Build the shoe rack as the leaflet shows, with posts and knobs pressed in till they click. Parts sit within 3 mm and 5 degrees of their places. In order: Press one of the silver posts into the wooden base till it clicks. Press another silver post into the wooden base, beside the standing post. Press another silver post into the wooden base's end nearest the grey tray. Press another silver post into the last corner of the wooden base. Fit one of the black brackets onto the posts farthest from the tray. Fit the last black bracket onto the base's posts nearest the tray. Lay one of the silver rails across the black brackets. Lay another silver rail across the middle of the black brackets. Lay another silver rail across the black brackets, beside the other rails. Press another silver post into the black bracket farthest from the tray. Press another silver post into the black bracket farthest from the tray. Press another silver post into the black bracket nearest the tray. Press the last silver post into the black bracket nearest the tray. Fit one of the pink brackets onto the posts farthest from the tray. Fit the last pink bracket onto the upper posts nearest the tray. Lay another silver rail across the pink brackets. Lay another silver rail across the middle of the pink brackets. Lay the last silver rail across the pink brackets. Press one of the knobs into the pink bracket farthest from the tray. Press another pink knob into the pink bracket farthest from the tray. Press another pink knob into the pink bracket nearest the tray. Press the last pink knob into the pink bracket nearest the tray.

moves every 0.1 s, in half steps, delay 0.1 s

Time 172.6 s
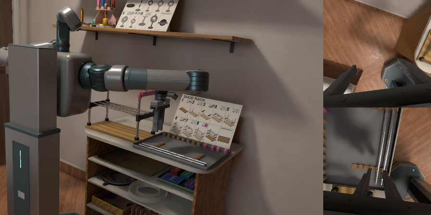C511 R504612643500600500445500417034e539528569 L323577754500600500599500486128e249532718

R509530482
hold
hold
hold
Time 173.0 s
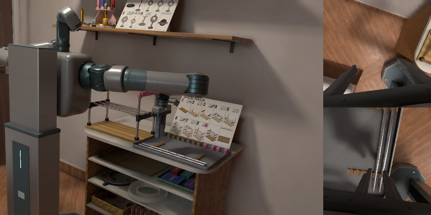C511 R506618640500600500445500417034e539532564 L323577754500600500599500486128e249532718

R524508484500500500483
R548518468
R575528450
R588534440
R582542443
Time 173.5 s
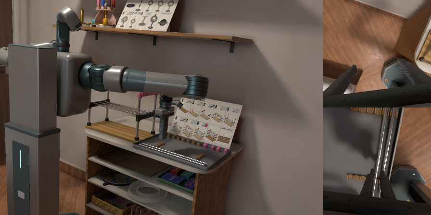C511 R512620637500600500445500417017e537533558 L323577754500600500599500486128e249532718

R566548453
R542554471
R522556484
R509554493
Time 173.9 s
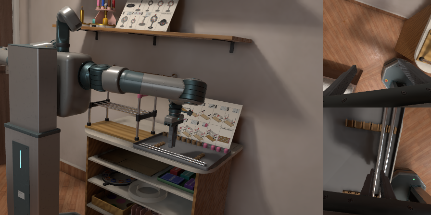C511 R524628629500600500445500417017e534536548 L323577754500600500599500486128e249532719

R503548495e509500517
R499534496
R500516500
hold
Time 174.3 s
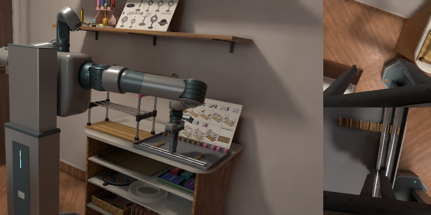C511 R525637628500600500445500417017e534537550 L323577754500600500599500486128e249531718

hold
hold
R500498498500500500483
hold
hold
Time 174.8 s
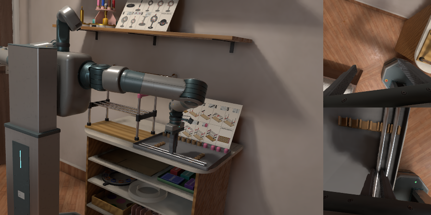C511 R525637628500600500445500417012e534537550 L323577754500600500599500486128e249531718

hold
R498482498
R498452500
R496416503
R493386505
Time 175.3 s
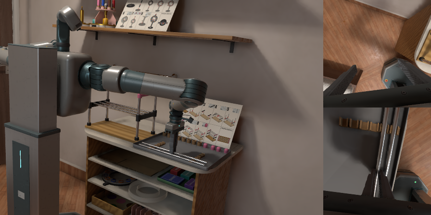C511 R525635628500600500445500417012e534537549 L323577754500600500599500486128e249531718

R491368505
R489360508
R489360508
R489360510
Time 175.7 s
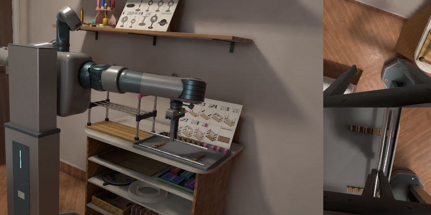C511 R524615629500600500445500417012e533535545 L323577754500600500599500486128e249531718

R489360510
R487358510
R487358510e508462527
R487358508e509454533
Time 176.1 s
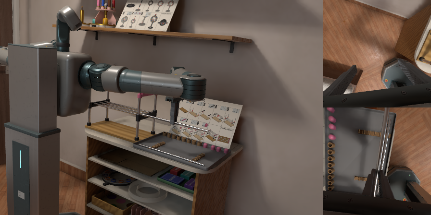C511 R522592631500600500445500417012e533531547 L323577754500600500599500486128e249531718

R485362510
R482368515
R466392531
R446426555
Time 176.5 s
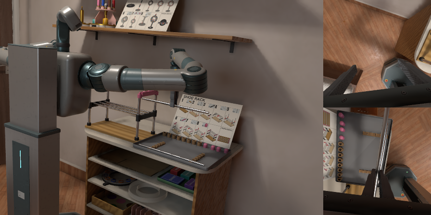C511 R520569633500600500445500417012e535524552 L323577754500600500599500486128e249532719

R425458576
R411480591e513434609
R403492596e507436622
R399498596e499436628
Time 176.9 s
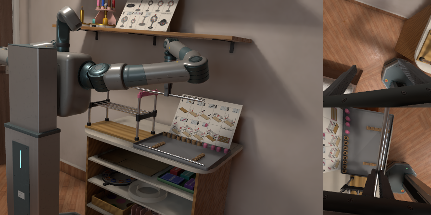C511 R510560644501600499445500417012e537513567 L323577754500600500599500486128e249531719

R400498598e494442630
R400498598e486446636
R400498600e480452637
R402498600e471456640
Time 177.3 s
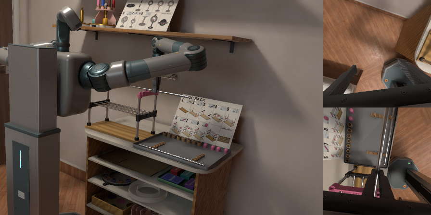C511 R494559661501600499445499417012e536503589 L323577754500600500599500486128e249531718

R402500600e463460639
R402500598e454462637
R400500598e448466633
R402498598
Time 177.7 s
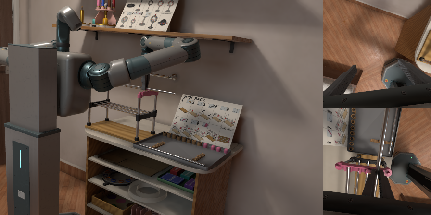C511 R478559678501600499445499417012e531495612 L323577754500600500599500486128e249531718

R402498598
R402500600
R404500598e425486619
R403500596e420488611
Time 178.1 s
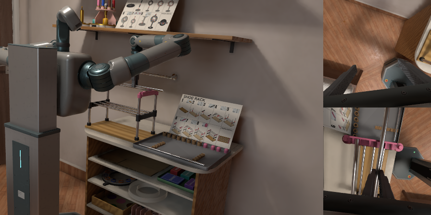C511 R461559694500600499445499417012e520491634 L323577754500600500599500486128e249531718

R414500586e424490597
R430500569
R453500548
hold
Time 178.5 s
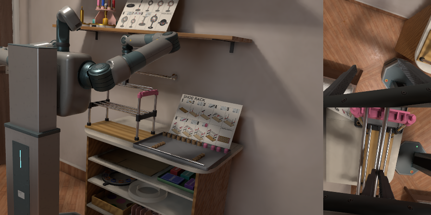C511 R447560710500600499445499417012e508489651 L323577754500600500599500486128e249531718

R493504507
R500516498
R502528498
R500534498
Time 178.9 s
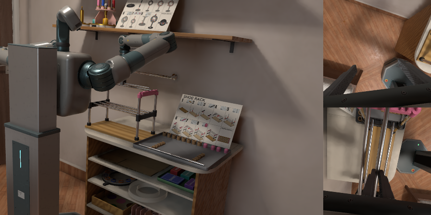C511 R444561713500600500445500417012e505490654 L323577754500600500599500486128e249531718

R500528498
R499516496
hold
hold
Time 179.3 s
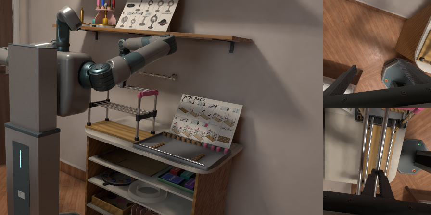C511 R443566713500600499445500417012e506492655 L323577754500600500599500486128e249531718

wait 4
R503500495
hold
hold
hold
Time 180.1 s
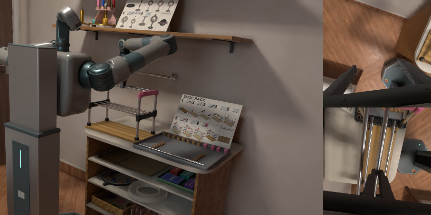C511 R444566713500600500445500417012e506492655 L323577754500600500599500486128e249531718

hold
R502500498500500500516
hold
hold
hold
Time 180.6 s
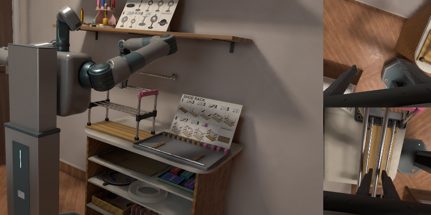C511 R444566713500600499445500417028e506493655 L323577754500600500599500486128e249531718

R503484491
R510462484
R529452463
R553458435
R575476410e565492409
